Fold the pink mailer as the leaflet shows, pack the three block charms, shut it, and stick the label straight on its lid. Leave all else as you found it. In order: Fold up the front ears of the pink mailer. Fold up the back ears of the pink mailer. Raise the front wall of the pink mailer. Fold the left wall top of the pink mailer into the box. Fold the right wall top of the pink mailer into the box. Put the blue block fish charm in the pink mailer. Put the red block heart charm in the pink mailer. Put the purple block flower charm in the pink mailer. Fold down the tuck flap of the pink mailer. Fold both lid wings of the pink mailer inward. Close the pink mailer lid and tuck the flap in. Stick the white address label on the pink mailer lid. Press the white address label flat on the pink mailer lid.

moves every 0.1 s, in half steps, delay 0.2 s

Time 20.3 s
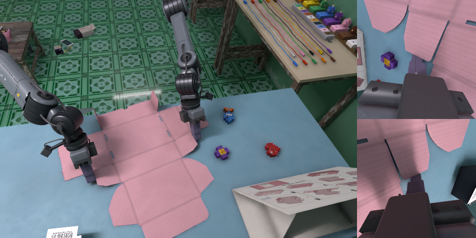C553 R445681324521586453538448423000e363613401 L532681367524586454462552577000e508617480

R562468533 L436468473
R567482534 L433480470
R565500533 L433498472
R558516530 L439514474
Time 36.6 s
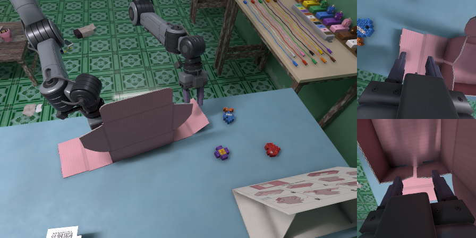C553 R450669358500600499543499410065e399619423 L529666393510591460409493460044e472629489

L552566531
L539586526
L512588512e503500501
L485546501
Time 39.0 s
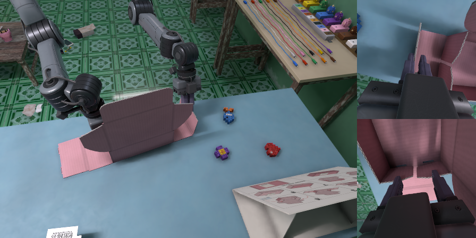C553 R450669358500600499543499410065e399619423 L524672391510591460409493460013e471629491

L498504505500500500497
hold
L495504504500500500497
hold
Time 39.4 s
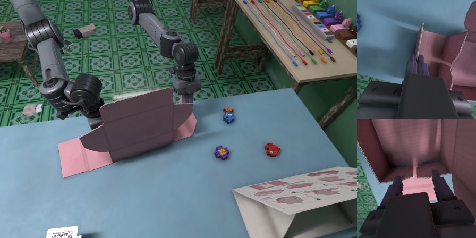C553 R450669358500600499543499410065e399619423 L524672391511591460409493460005e471629491

L495498504
L492476502
L484452499
L470436492501500502506
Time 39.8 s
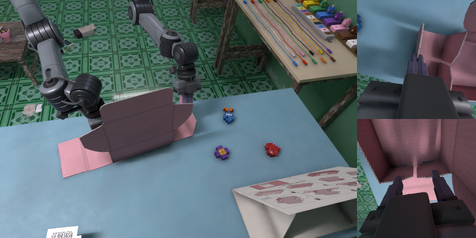C553 R450669358500600499543499410065e399619423 L523669391511591460409493460002e472629491

L453432485
L433442476
L427458473499500503513
L448480483
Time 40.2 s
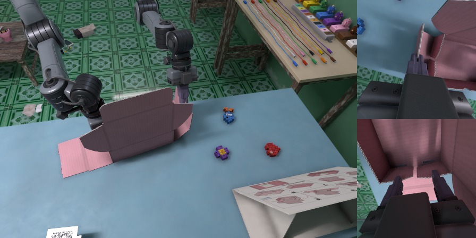C553 R450669358500600500543500410065e399619423 L515655388512591461409495459002e479629491

hold
hold
hold
hold
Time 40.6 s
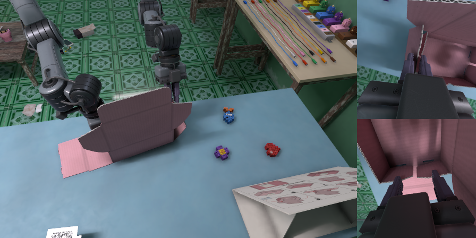C553 R449669358500600499543499410065e399619423 L509652385512591460409494459015e481629490

L497502504
Le499502507
hold
hold
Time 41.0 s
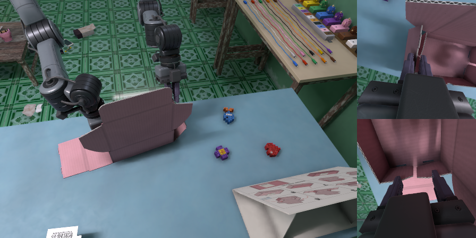C553 R449669358500600499543499410065e399619423 L508652384511591460409493459015e480629491

hold
hold
Le505500496
Le507498492
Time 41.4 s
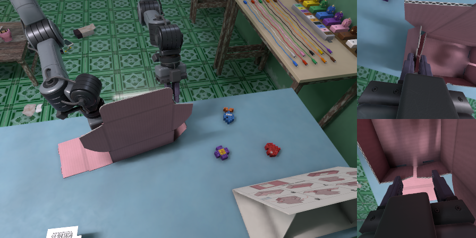C553 R450669358500600499543499410065e399619423 L509652385511591460409493459015e480629491

Le512496488
Le515494484
L506502508501500502515e515490480
L537500522498500505500e500490476
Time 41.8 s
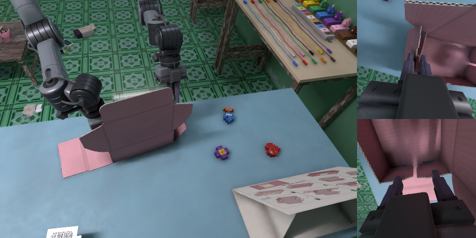C553 R450669358500600499543499410065e399619423 L509652385511591460409493459015e480629491

L569500538495502509500e481490478
L589506546495502509500e477486480
L596514548497500508500e489482472
R498502505500500500500 L500502504500500500500e500500500
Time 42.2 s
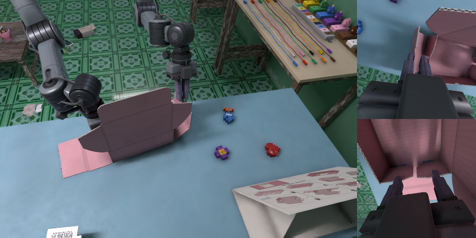C553 R449669358500600499543499410065e399619423 L522652391506591458409488460029e475628485

L456496486
hold
hold
hold
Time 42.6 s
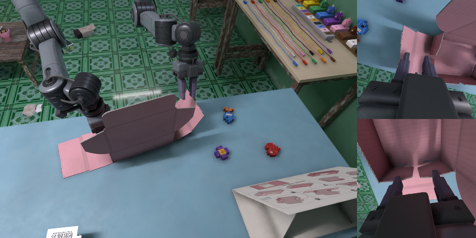C553 R449668358500600499543499410066e400619424 L521653391506591458409488460030e475628485

hold
hold
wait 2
Le496504511
hold
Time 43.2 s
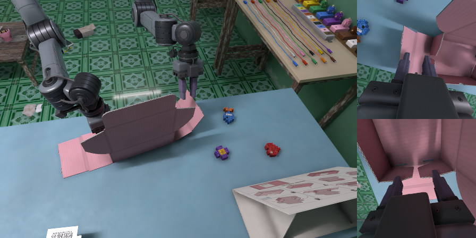C553 R449668358500600499543499410066e400619424 L522653391506591458409488460030e475628485

Le493504514
hold
hold
L500500500e493502508
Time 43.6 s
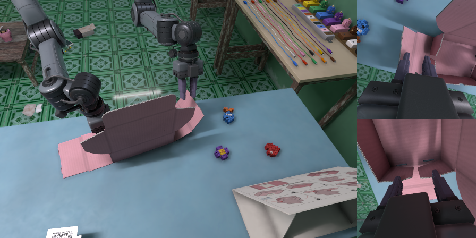C553 R449668358500600499543499410066e400619424 L522653391507591459409488460030e475629488

Le493502508
hold
R502510504 L511502504497500499500
R503516505503500501500 L531506514495498494500
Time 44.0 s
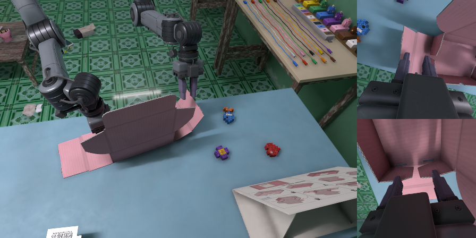C553 R449668358500600499543499410066e399619424 L522653391507591459409488460030e474629488

R503520507 L546510522493498490500e500506518
R504526509505498502500 L554510525491498491500e500506518
R502528510 L554510525491498491500e496504515
L553508523490498489500
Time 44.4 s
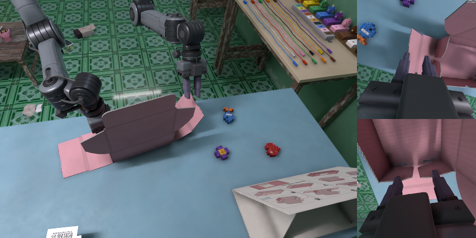C553 R449668358500600499543499410065e399619423 L527654394511589456409491460030e473630491

L543508520494500492500
L522504514498500496500
hold
hold
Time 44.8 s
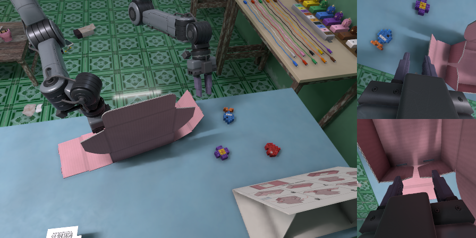C553 R449668358499600499543499410065e399619423 L538656399517585451409494459030e472630493

L501500502
hold
L503500501
L504498498
hold
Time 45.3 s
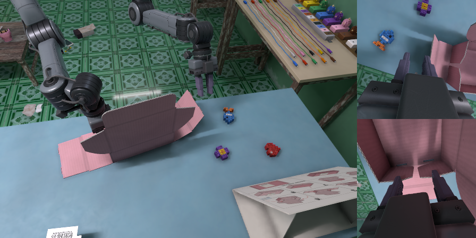C553 R449668358499600499543499410065e399619423 L539656399517585450409495459030e472630493

hold
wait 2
Le511502508
Le521504512
Le525504510
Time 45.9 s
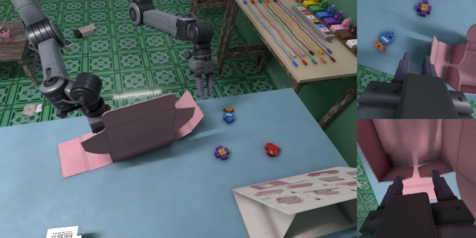C553 R449668358499600499543499410065e399619423 L539655398517585450409495459030e474630493

Le524502509
Le527500509
R502528510506500499496 L501502502e528500507
L497534499500500513500e514496487
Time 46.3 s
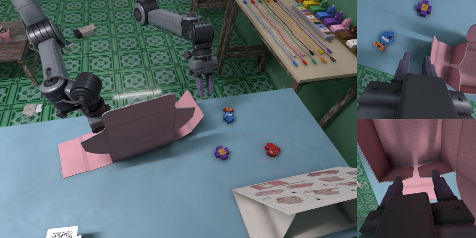C553 R449668358499600499543499410065e399619423 L539655398518585450409495459030e479631495

L492572497501502526525e491492462
L471572490502502523500e489496477
L459550484
L451526481
